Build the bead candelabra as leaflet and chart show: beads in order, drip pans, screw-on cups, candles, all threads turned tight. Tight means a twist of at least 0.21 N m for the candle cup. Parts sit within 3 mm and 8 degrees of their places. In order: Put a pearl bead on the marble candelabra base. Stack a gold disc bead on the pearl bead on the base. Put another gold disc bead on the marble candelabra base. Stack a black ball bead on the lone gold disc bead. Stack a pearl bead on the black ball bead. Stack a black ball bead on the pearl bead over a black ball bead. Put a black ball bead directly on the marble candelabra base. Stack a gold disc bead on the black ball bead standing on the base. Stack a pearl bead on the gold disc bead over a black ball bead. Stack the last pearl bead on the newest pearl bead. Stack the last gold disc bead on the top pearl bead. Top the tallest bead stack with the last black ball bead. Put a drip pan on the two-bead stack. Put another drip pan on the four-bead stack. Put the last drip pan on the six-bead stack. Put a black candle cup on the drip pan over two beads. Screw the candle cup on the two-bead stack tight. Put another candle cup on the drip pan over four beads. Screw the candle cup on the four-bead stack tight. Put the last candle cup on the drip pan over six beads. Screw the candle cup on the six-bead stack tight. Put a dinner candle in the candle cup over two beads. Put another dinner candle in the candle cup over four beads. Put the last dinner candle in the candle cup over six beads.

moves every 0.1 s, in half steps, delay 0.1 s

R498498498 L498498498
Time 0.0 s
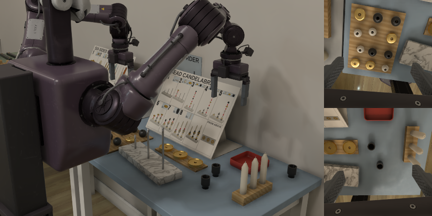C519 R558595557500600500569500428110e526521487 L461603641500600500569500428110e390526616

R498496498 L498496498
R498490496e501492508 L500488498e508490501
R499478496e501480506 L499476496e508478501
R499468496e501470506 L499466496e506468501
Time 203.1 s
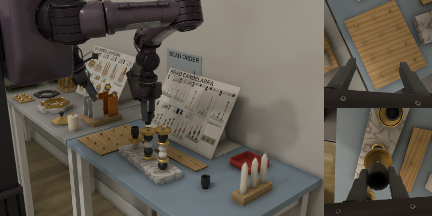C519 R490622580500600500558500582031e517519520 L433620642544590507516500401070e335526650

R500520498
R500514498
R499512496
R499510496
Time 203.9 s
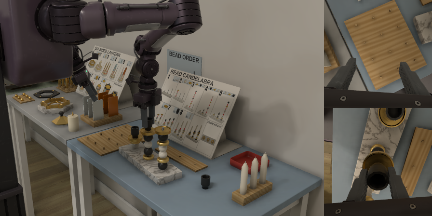C519 R490626580500600500558499582031e517521521 L433620642544590507516500401070e335526650

R500504498500582500500
R500504498502594500500e501526494
R500504498502596500500
R500504498500598500500
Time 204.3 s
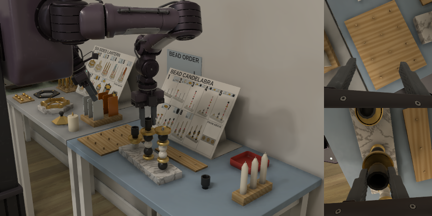C519 R490626580501600500596499528031e518526519 L433620642544590507516500401070e335526650

R502504498500598500500e499522496
R502504498502596500500
R502504498502596500500
R502504498500598500500e499518496
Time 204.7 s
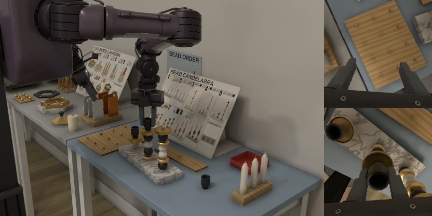C519 R490626580500600500590500456031e518530518 L433620642544590507516500401070e335526650

R502504498500592500511
R502504498500560500500
R502504498500526500500
hold
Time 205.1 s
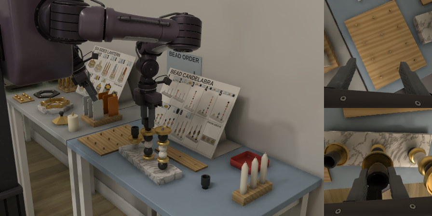C519 R490627580500600499561500421042e518533517 L433620642544590507516500401070e335526650

hold
hold
hold
hold
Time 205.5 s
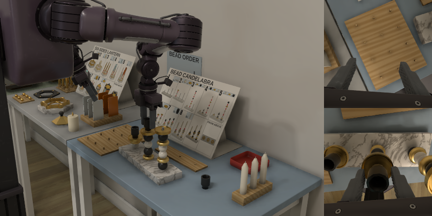C519 R490627580500600499561500421042e518533517 L433620642544590507516500401070e335526650

hold
hold
R500500498500456500500
R500498498500410500500
R500498498502394500500e501474508
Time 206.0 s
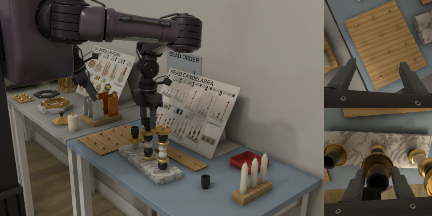C519 R490627580500600499578500437042e518531518 L433620642544590507516500401070e335526650

R499500496502394500500
R499498496500394500500
R499498496500394500500
R499500496500394500500e498474512
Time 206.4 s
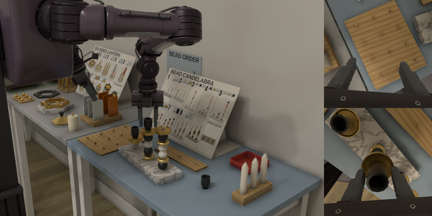C519 R490627580500600500599500514042e518526519 L433620642544590507516500401070e335526650

R500500498500394500500
R500498498500394500500
R498498496502396500500e494474515
R500498498502394500500
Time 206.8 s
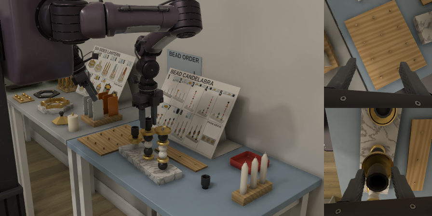C519 R490627580500600500557500582042e517520522 L433620642544590507516500401070e335526650

R499498496500394500500
R500498498500394500500
R499500496500394500500e490472519
R500500498502394500500
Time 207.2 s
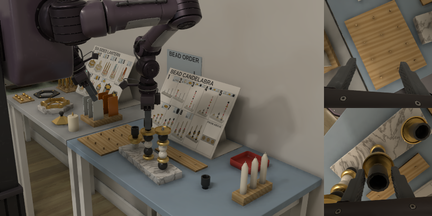C519 R490627580500600500479500598042e516514525 L433620642544590507516500401070e335526650

R500498498502394500500
R499498496500396500500e495490509
R499498496500396500500e497498506
R499500496500394500500e499504504
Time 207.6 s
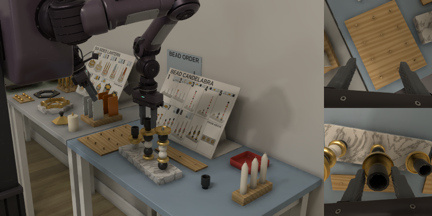C519 R490627580500600500415500552042e514511527 L433620642544590507516500401070e335526650

R499500496500394500500
R499498496500394500500e500500500
R500498498500394500500e503508496
R499500496500394500500
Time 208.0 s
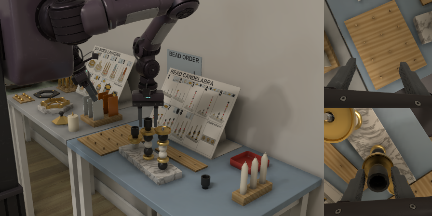C519 R490627580500600500407500463042e514511527 L433620642544590507516500401070e335526650

R502498498500394500500e499498504
R500498498500394500500e500502502
R499500496500394500500e500508502
R499500496500394500500
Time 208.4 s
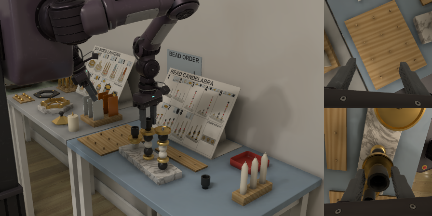C519 R490627580500600499464500407042e514511527 L433620642544590507516500401070e335526650

R499500496500402502482
R500498498500436500500
R500498498500474500500
hold
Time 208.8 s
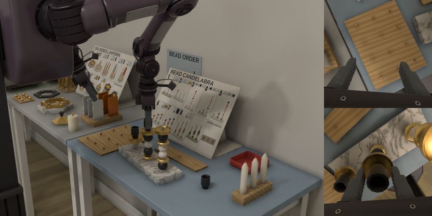C519 R490627580500600499512499401042e513508529 L433620642544590507516500401070e335526650

hold
hold
hold
hold
R499498496500544500490
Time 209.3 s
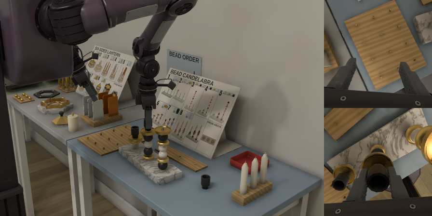C519 R490627580500600499513499401031e513508529 L433620642544590507516500401070e335526650

R499498496500588500500
R499498496500604500500
R499498496500604500500
R500498498500604500500
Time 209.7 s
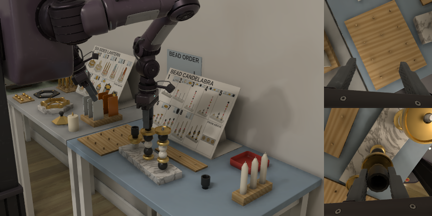C519 R490627580500600500451499413031e515514525 L433620642544590507516500401070e335526650

R500498498500604500500
R500498498500604500500
R500498498500604500500
R500498498500602500500e503522494
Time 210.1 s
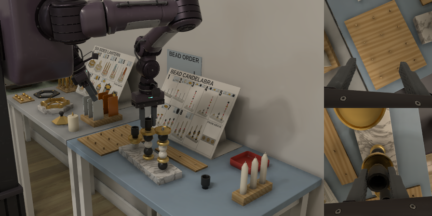C519 R490627580499600500403499475031e517521521 L433620642544590507516500401070e335526650

R500498498500602500500
R502498498500604500500
R502498498500604500500
R502498498500604500500
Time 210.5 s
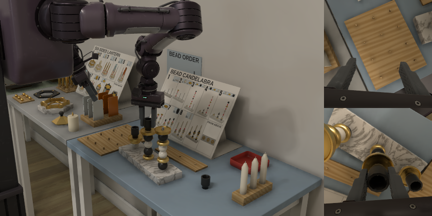C519 R490627580500600500414499551031e518526519 L433620642544590507516500401070e335525650

R502498498500604500500e499520496
R502498498500604500500
R502498498500604500500
R502498498500604500500
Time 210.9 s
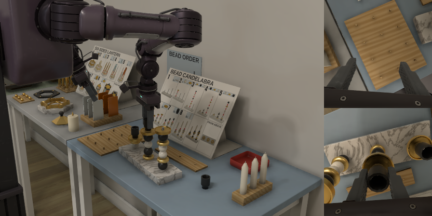C519 R490627580500600501478499597031e518531517 L433620642544590507516500401070e335526650

R502498498500604500500e500504500
R502498498500604500500e501494504
R502498498500604500500e500498502
R502498498500604500500e501492504
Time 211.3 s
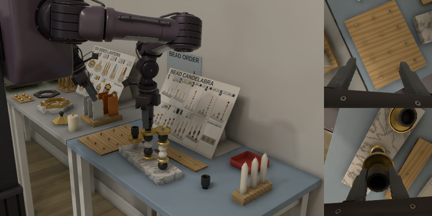C519 R490627580500600500554499584031e518532517 L433620642544590507516500401070e335526650

R501498496500604500500
R501498496500604500500e499500504
R501498496500604500500e499494506
R501498496500604500500e499500504
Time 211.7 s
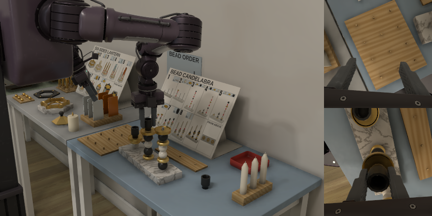C519 R490627580500600500598500519031e518532517 L433620642544590507516500401070e335526650

R501498496500604500500e499494506
R501498496500604500500
R501498496500596500511
R501498496500562500500e500508498
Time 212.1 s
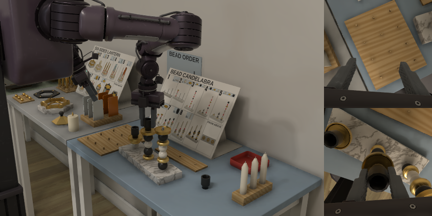C519 R490627580500600500582500443031e517533517 L433620642544590507516500401070e335526650

R501498496500526500500
R501498496500508500500
hold
hold
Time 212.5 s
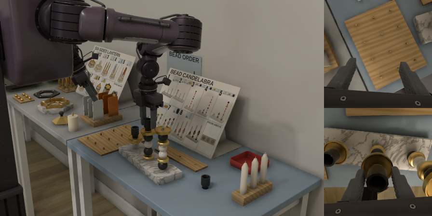C519 R491627580500600500569500427042e518533517 L433620642544590507516500401070e335526650

hold
hold
R498500498
hold
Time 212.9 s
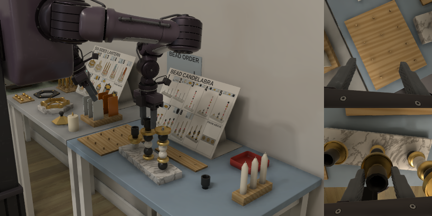C519 R490627580500600500569500428042e517533517 L433620642544590507516500401070e335526650

hold
hold
R499498496500454500500
R499498496500408500500
R500498498502396500500e501474508
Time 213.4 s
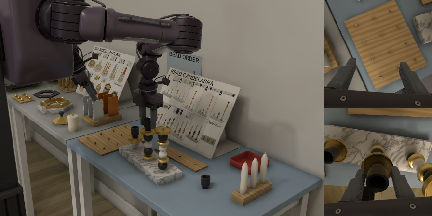C519 R490627580500600500585500447042e518532517 L433620642544590507516500401070e335526650

R500498498502396500500
R500498498500394500500
R498500496500394500500
R500498498500394500500e498476512
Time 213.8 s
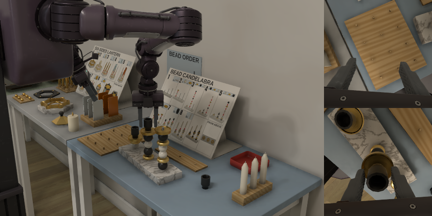C519 R490627580500600500597500525042e518527519 L433620642544590507516500401070e335526650

R499498496500394500500
R501498496502394500500e500474512
R499500496502394500500
R500498498500394500500
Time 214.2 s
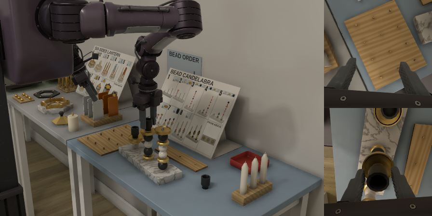C519 R491627580500600501548499588042e517521521 L433620642544590507516500401070e335526650

R500498498500394500500e492470519
R500498498500394500500
R498500496502394500500
R499500496502394500500
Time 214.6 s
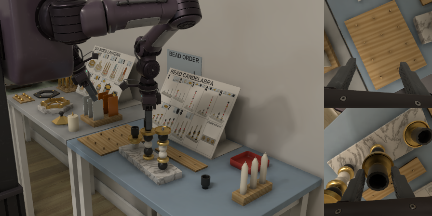C519 R490627580500600500469500595042e516515524 L433620642544590507516500401070e335526650

R499498496500394500500e488470520
R499498496500394500500e493482511
R500498498500394500500
R500498498500396500500e499502504
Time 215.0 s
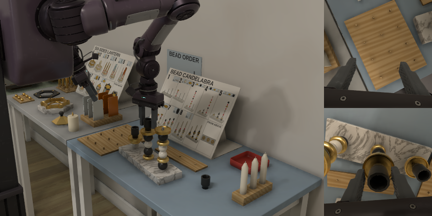C519 R490627580499600500409499542042e514510527 L433620642544590507516500401070e335526650

R502498498502396500500e502506498
R501500496500394500500e500506502
R499500496500394500500 L499498496
R498500496500394500500e499500504
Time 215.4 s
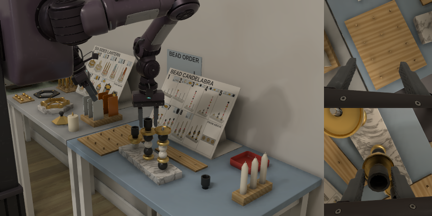C519 R490627580500600500412500453042e514510528 L433620642544590507516500401070e335526650

R499498496500394500500e503508496
R499498496500394500500e500500500
R500498498500394500500
R500498498500394500500
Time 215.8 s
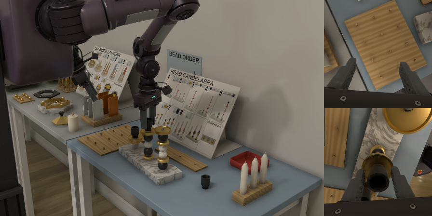C519 R490627580500600500464500407042e513510528 L433620642544590507516500401070e335526650

R500500498500402500482
R499500496500436500500
R499498496500474500500
hold
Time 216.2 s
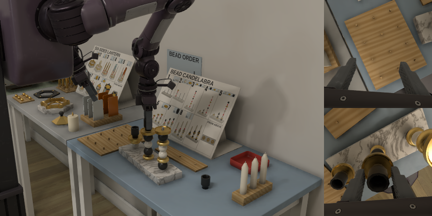C519 R490627580501600500522499403042e512506531 L433620642544590507516500401070e335526650

hold
R499500496500500500500
hold
hold
R499500496500500500490
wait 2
R499500496500546500500
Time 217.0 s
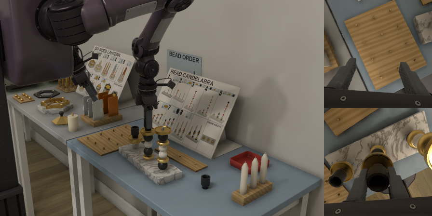C519 R490627580501600500524500403031e512506531 L433620642544590507516500401070e335526650

R499500496500590500500
R499500496500604500500
R499500496500606500500
R500500498500606500500
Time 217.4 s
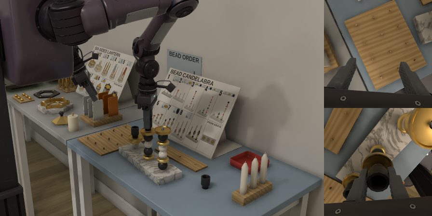C519 R490627580500600499460500408031e515512527 L433620642544590507516500401070e335526650

R500500498500604500500
R500500498500604500500e508524487
R500500498500606500500
R500500498500606500500
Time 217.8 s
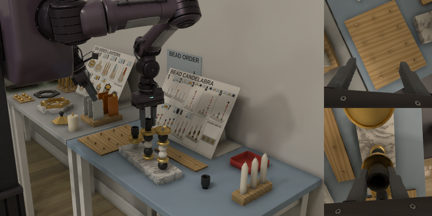C519 R490627580500600500406499466031e516518523 L433620642544590507516500401070e335526650

R500500498502606500500
R500500498500606500500
R502500498500606500500e503520492
R502500498500604500500
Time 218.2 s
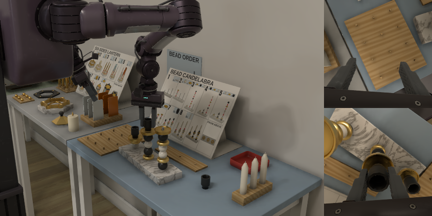C519 R490627580499600500411499545031e517524520 L433620642544590507516500401070e335526650

R502500498500604500500
R502500498500606500500
R502500498500606500500
R502500498500606500500e499520494
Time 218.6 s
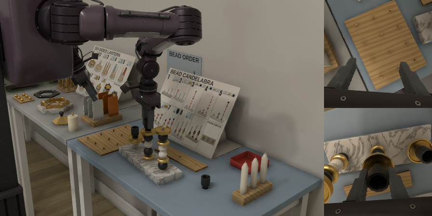C519 R490627580499600500471499596031e518530517 L433620642544590507516500401070e334526650

R502500498500606500500
R502500498500604500500e499512496
R502500498500606500500e499496506
R502500498500606500500
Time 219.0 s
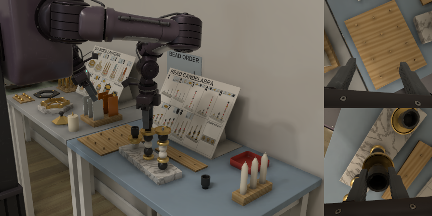C519 R490627580500600501550500587031e518532517 L433620642544590507516500401070e335526650

R501500496500606500500e499500504
R501500496500604500500e499496506
R501500496500604500500e499496506
R501500496500606500500e499496506
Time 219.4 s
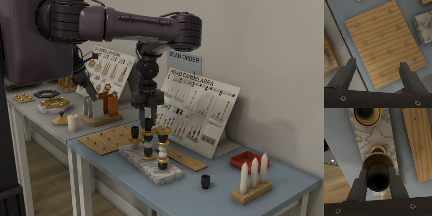C519 R490627580500600501597500524031e518532517 L433620642544590507516500401070e335526650

R501500496500606500500
R501500496500606500500
R501500496500598500511e497510504
R501500496500564500500
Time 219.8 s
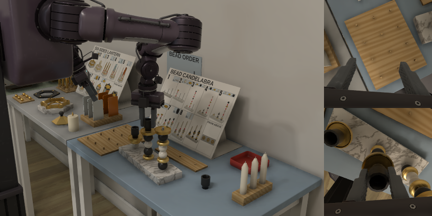C519 R490627580500600500579500439031e517534516 L433620642544590507516500401070e335526650

R501500496500526500500
hold
hold
hold
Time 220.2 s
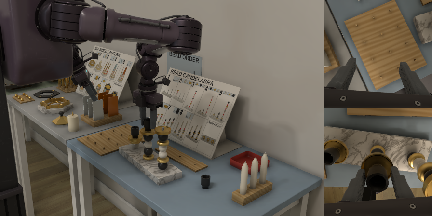C519 R491627580500600500571500430042e517534516 L433620642544590507516500401070e335526650

R498498498500500500500
hold
hold
hold
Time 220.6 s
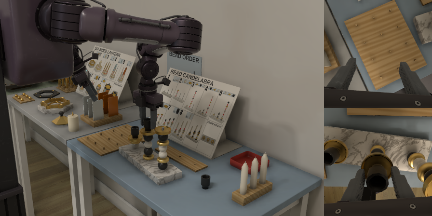C519 R490627580500600500571500430042e517534517 L433620642544590507516500401070e335526650

R499500496500454500500
R499500496500410500500e501480508
R500498498500396500500
R500498498500394500500
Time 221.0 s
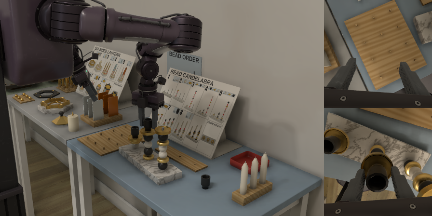C519 R491628580501600500594499467042e518531518 L433620642544590507516500401070e335526650

R498498498500394500500e500472512
R498498498500392500500
R499498496500394500500
R499500496500396500500
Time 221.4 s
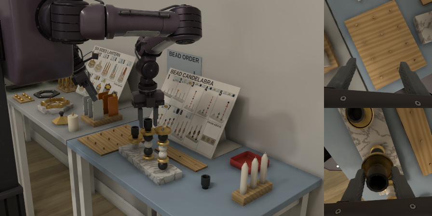C519 R490627580501600500588499547042e517525520 L433620642544590507516500401070e335526650

R499500496500394500500e496476513
R500498498502394500500
R500498498502394500500e494472515
R499498496500394500500
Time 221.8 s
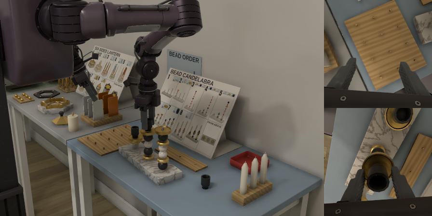C519 R490627580500600501527499596042e517520522 L433620642544590507516500401070e335526650

R499498496500394500500
R499500496500394500500e490474519
R499498496500394500500
R500498498500394500500
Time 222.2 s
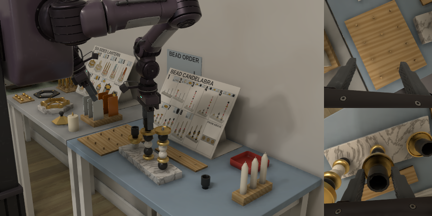C519 R490628580500600500447500585042e515513525 L433620642544590507516500401070e335526650

R500500498500394500500e497490506
R502498498500396500500
R499498496500396500500e499500504
R499498496500394502500e502502498
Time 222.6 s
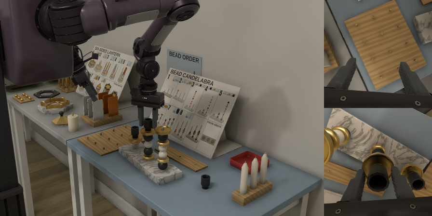C519 R490627580500600500400500510042e514511527 L433620642544590507516500401070e335526650

R499500496500394502500e502504498
R500500498502394500500
R500500498500394500500e499498504
R499498496500394500500e500508502
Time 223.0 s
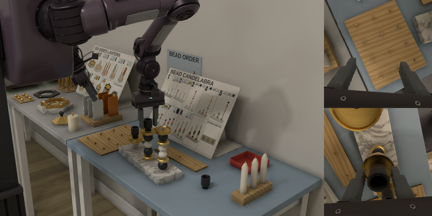C519 R490627580500600500419500442042e514511527 L433620642544590507516500401070e335526650

R499498496500394500500e499502504
R499498496500394500500
R499500496500394500500
R500498498500402500482
